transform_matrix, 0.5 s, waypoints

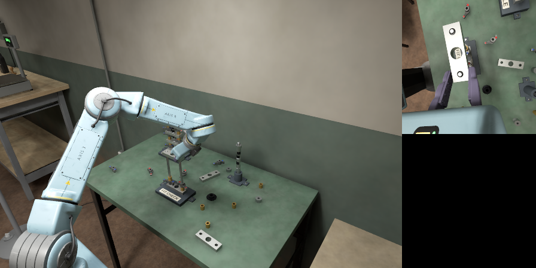R 608 58 198, 1 58 -81, 100 0 1, 30. Base. Camera -26 -592 767, 67 58 -47, 63 -77 -5
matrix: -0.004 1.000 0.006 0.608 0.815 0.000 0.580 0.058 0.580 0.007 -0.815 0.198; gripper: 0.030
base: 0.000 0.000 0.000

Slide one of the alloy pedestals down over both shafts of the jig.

matrix: -0.003 1.000 0.010 0.610 0.815 -0.003 0.580 0.059 0.580 0.010 -0.815 0.149; gripper: 0.001
